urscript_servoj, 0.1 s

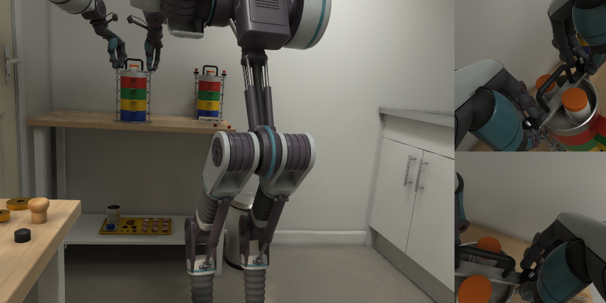R joints 127 3 -99 98 -118 94 -61, 686 230 1039, 7 8 -99, 93 -38 4, 16, tips 21 39 152, 34 77 154, 8 75 153. L joints -22 108 41 107 107 -39 -6, 700 379 1039, -1 -9 -100, -85 52 -4, 17, tips 20 -40 152, 33 -77 154, 9 -79 154. Torso joints 443. Base. Camera -1094 407 1023, 93 -30 -20, -29 -95 7
servoj([2.2125, 0.0484, -1.7302, 1.7039, -2.0663, 1.6395, -1.0609]) # right
rq_move(220) # right
set_thumb([0.021, 0.039, 0.152]) # right
set_index([0.034, 0.077, 0.154]) # right
set_middle([0.008, 0.075, 0.153]) # right
servoj([-0.3758, 1.8917, 0.7125, 1.8709, 1.8742, -0.6793, -0.0966]) # left
rq_move(219) # left
set_thumb([0.020, -0.040, 0.152]) # left
set_index([0.033, -0.077, 0.154]) # left
set_middle([0.009, -0.079, 0.154]) # left
set_torso([0.443])
set_base([0.000, 0.000, 0.0000])

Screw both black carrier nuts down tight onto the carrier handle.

servoj([2.1983, -0.0426, -1.7183, 1.5856, -1.9775, 1.8327, -0.8312]) # right
rq_move(252) # right
set_thumb([0.024, 0.059, 0.146]) # right
set_index([0.032, 0.064, 0.150]) # right
set_middle([0.008, 0.069, 0.151]) # right
servoj([-0.4486, 1.9033, 0.7855, 1.8038, 2.0736, -0.7401, -0.4022]) # left
rq_move(251) # left
set_thumb([0.024, -0.062, 0.145]) # left
set_index([0.032, -0.066, 0.151]) # left
set_middle([0.009, -0.068, 0.150]) # left
set_base([0.000, 0.000, -0.0002])
